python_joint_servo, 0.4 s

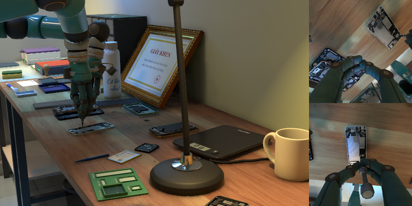R joints 126 51 -103 99 102 -67 150, 510 -84 67, 0 0 -100, 18 -98 0, 3, tips 0 -9 145, 12 9 146, -12 13 146. L joints 107 35 -73 60 -77 93 -90, 563 48 57, -29 -12 -95, -70 -65 29, 0, tips 0 6 145, 12 -4 146, -12 -3 146. Torso joints 382. Base. Camera 172 -1256 391, 43 87 -25, 90 -45 -2
right.servo_j([2.194, 0.885, -1.792, 1.722, 1.789, -1.176, 2.611])
right.gripper.move(0.003)
right.move_thumb(0.000, -0.009, 0.145)
right.move_index(0.012, 0.009, 0.146)
right.move_middle(-0.012, 0.013, 0.146)
left.servo_j([1.863, 0.612, -1.277, 1.041, -1.347, 1.617, -1.579])
left.gripper.move(0.000)
left.move_thumb(0.000, 0.006, 0.145)
left.move_index(0.012, -0.004, 0.146)
left.move_middle(-0.012, -0.003, 0.146)
torso.move(0.382)
base.move(0.000, 0.000, 0.000)

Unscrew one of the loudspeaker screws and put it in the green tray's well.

right.servo_j([2.182, 0.880, -1.800, 1.723, 1.775, -1.161, 2.661])
right.gripper.move(0.000)
right.move_thumb(0.000, 0.005, 0.138)
right.move_index(0.012, 0.004, 0.144)
right.move_middle(-0.012, -0.005, 0.138)
left.servo_j([1.862, 0.612, -1.277, 1.041, -1.348, 1.617, -1.579])
left.move_thumb(0.000, 0.004, 0.144)
left.move_index(0.012, -0.002, 0.145)
left.move_middle(-0.012, -0.002, 0.146)
